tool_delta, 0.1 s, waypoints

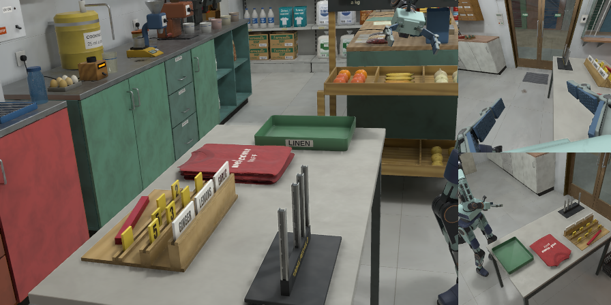R 576 322 1824, -12 44 -89, -97 -24 2, 138. Base. Camera 1498, -2 33 94, 100 7 0

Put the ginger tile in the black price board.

R500500500500500500500 B505509496
